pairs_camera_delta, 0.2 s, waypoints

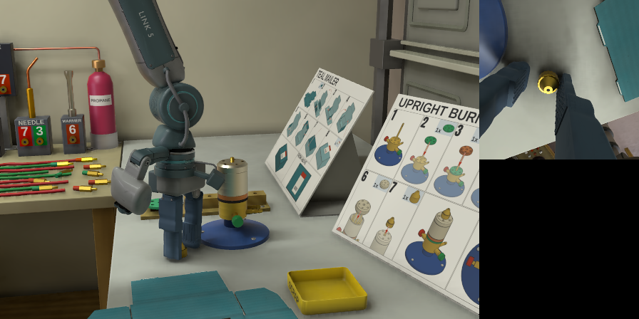R -110 154 1004, -3 98 19, -50 15 -85, 38. Base. Camera 427, -1 -96 -26

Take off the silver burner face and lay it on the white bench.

position x=+0 y=-29 z=-8 rotation rx=+0.1 ry=-0.2 rz=+0.0 grip=+31 | base forward=+0 left=+0 turn_left=+0.0
